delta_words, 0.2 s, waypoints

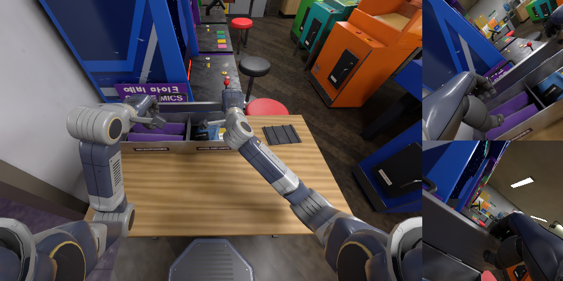R 59 422 524, -1 71 70, -1 -70 71, 24, tips 15 27 124, 21 67 126, 4 66 125, -13 67 122, -28 69 109. L -191 378 386, 2 94 34, -4 34 -94, 42, tips 15 -19 125, 21 -75 125, 4 -75 126, -12 -76 122, -27 -77 109. Base. Head 0 52. Camera 644, 0 79 61, 100 0 0

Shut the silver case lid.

R down 13 near 14 tipaway 1 close 1t501502500i500500500r501500500l500499500 L right 20 up 19 away 27 tipnear 4 ccw 1 open 1t500500500i500500500m500500500r500500500l500500500 B500501500
